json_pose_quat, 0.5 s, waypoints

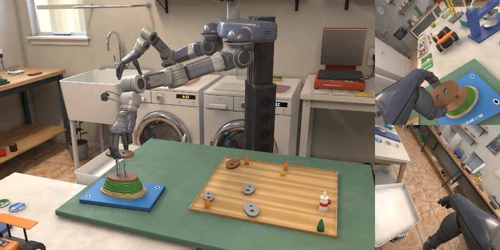R 541 -175 278, 0 0 -100, 100 0 0, 96, tips 15 -12 123, 21 106 124, 4 106 125, -13 107 122, -28 104 102. L 632 580 172, -1 1 -100, -47 -88 0, 52, tips 15 -11 124, 24 -78 125, 7 -77 125, -10 -43 56, -22 -41 51. Base. Camera 640 1748 657, -19 -93 -33, -98 21 -3
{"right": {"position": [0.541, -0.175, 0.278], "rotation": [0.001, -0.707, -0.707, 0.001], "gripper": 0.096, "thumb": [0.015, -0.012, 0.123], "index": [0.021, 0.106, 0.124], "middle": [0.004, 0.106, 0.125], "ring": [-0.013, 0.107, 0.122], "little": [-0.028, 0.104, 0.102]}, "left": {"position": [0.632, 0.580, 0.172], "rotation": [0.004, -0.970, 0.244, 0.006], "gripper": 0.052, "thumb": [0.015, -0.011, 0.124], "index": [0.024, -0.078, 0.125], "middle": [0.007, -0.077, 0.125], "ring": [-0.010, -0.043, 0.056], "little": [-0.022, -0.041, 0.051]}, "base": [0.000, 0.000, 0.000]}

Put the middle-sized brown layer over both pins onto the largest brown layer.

{"left": {"position": [0.632, 0.584, 0.162], "rotation": [0.003, -0.965, 0.264, 0.007], "gripper": 0.037, "thumb": [0.014, -0.028, 0.122], "index": [0.023, -0.072, 0.124], "middle": [0.006, -0.066, 0.122], "ring": [-0.010, -0.042, 0.056], "little": [-0.021, -0.041, 0.051]}}
